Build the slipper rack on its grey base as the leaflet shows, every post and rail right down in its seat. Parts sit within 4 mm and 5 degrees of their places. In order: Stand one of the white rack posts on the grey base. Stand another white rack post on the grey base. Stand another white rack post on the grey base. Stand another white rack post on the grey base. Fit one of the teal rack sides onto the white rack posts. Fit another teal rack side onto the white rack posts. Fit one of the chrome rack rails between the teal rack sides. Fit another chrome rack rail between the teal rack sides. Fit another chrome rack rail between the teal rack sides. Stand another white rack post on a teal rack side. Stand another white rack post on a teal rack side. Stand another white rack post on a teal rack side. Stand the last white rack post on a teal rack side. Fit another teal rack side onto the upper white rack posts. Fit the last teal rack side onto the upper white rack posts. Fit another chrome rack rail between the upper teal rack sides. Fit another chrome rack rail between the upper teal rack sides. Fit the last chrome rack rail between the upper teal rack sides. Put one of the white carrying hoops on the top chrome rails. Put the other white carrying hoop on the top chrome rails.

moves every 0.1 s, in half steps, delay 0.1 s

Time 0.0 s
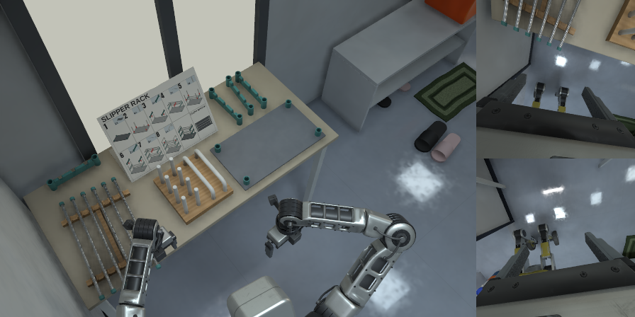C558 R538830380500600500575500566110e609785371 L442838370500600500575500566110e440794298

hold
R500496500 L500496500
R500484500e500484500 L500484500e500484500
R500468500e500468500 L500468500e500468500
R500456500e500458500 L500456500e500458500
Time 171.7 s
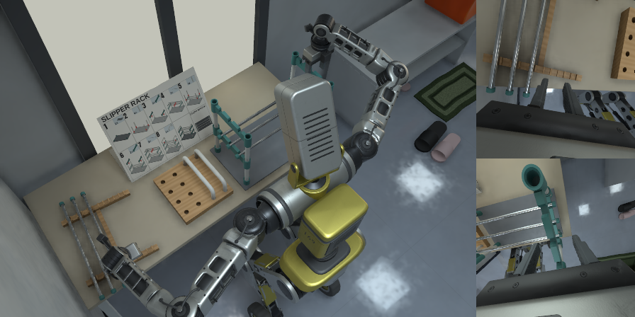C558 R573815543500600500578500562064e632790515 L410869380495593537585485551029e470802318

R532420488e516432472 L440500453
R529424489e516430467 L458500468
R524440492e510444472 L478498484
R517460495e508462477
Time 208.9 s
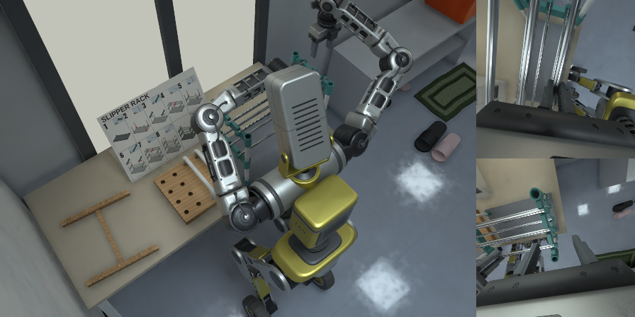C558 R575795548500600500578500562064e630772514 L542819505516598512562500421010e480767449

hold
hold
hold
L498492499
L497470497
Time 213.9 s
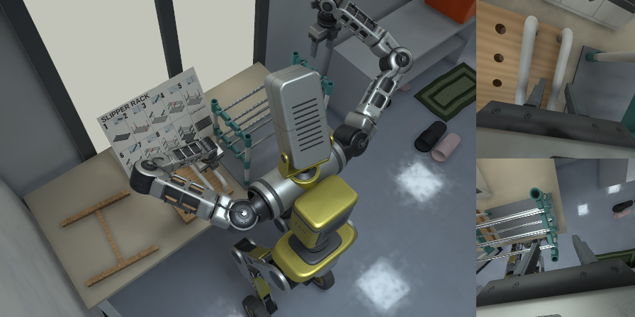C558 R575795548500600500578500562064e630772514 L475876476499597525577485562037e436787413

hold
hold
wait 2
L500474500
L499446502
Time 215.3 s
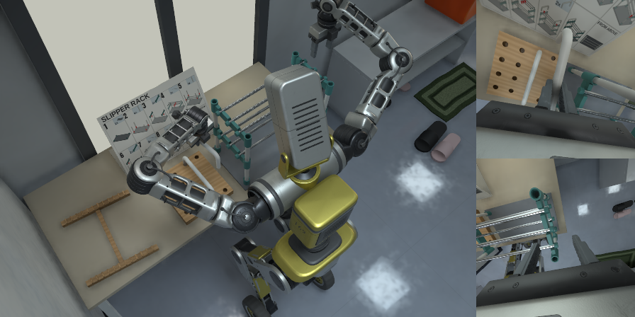C558 R575795548500600500578500562064e630772514 L466840483496597524567485573014e439772405

L477402534500480500500
L481402536499480502500
L485404535499480502500e533462527
L490402535502478501500e537460528
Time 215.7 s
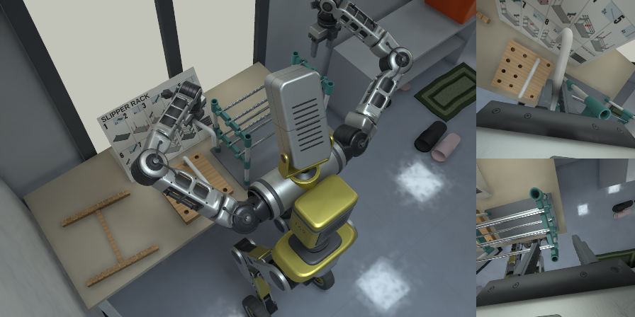C558 R575795548500600500578500562064e630772514 L461819490492597523555485582014e444765409

L494402536502478501500e541464534
L499408540500478500500e546468544
L510430548500476500500e553474555
L523454555499472502500
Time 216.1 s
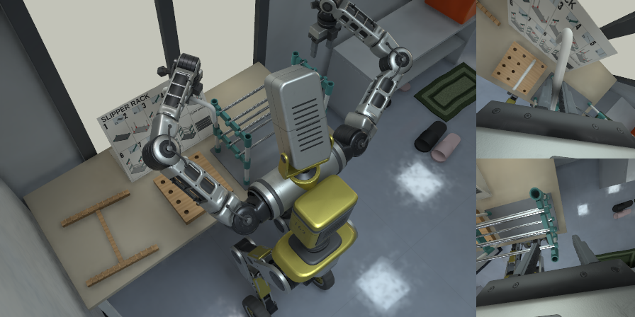C558 R575795548500600500578500562064e630772514 L459798498489597521541485590014e453757416

L536478561501468503500
L544492562502466501500
L541500551500472500500
L532500535500480500500
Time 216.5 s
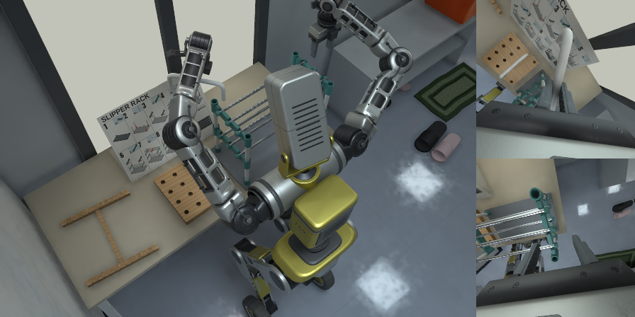C558 R575795548500600500578500562064e630772514 L467792510484597518520485597014e466755431

L517500519502488501500
hold
hold
hold
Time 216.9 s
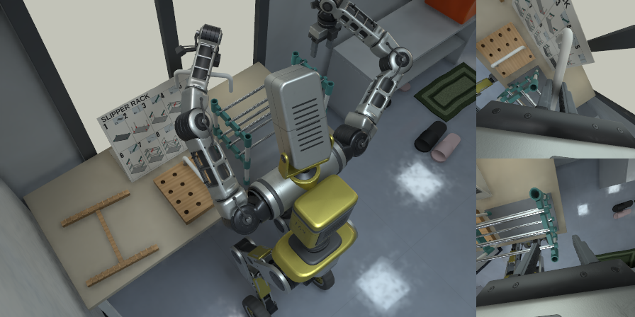C558 R575795548500600500578500562064e630772514 L471792515482597517510485598014e472756437

hold
B500500494
B500500484
B500500472
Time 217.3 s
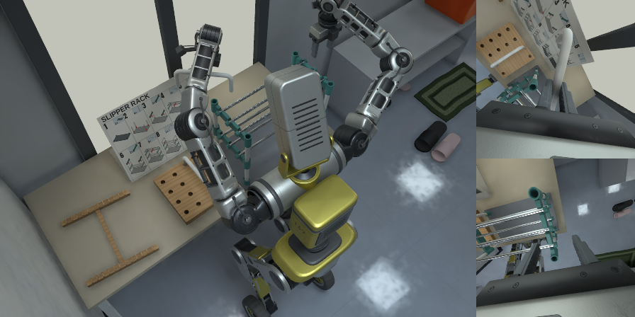C558 R577795548500600500579500561064e630772514 L472792516482597517511485598014e472756437

L504500501 B500500461
R503500499 B500500451
B500500442
R503500499 B500500435
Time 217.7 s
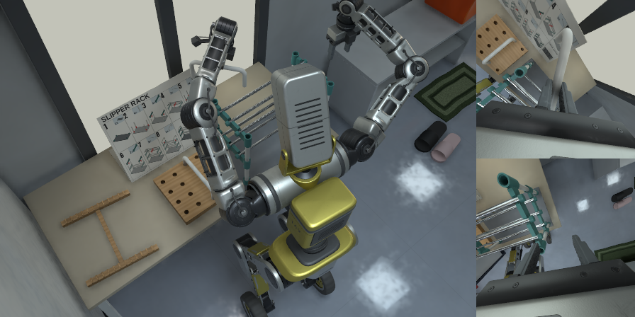C558 R594795544500600500586500551064e641772505 L486792526484597519523485596014e475756446

R502500501 L502500501 B500500429
R502500501 L502500501500502500500 B500500424
B500500421
B500500420
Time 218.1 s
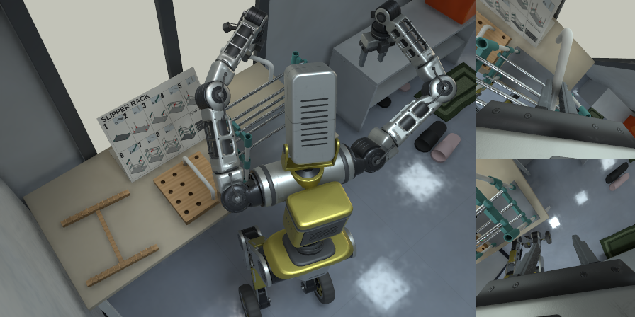C558 R621795533500600500595500531064e659773485 L512792539489597522544485588014e484756463

B500500421
L500498500 B500500424
B500500429
B500500435
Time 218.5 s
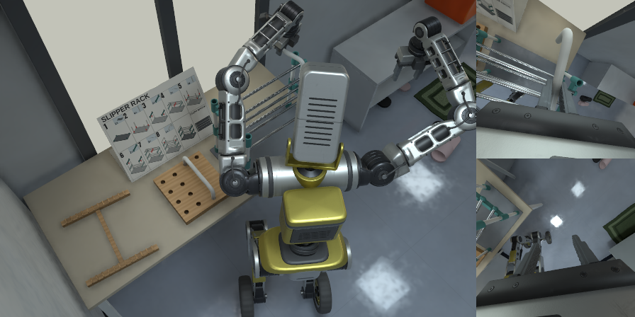C558 R648795515500600500600500508064e673773459 L543792546494597524564485576014e498756478

B500500442
L498500499 B500500451
B500500461
R497500501 B500500471
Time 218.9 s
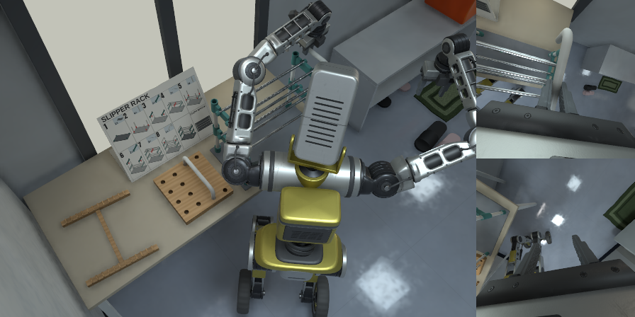C558 R663795498500600500600500492064e679773438 L565792546498597525575485564014e510756488

L497500501 B500500483
R497500503 L496500501500498500500
hold
hold
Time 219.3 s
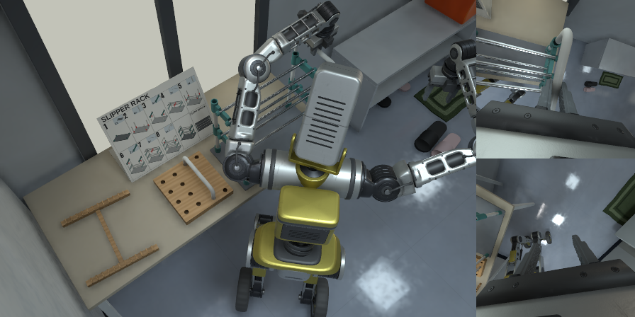C558 R666795494500600500599500487064e680772431 L570792546499597525577485562014e514756490

hold
L503506499
L505514498
L505520498
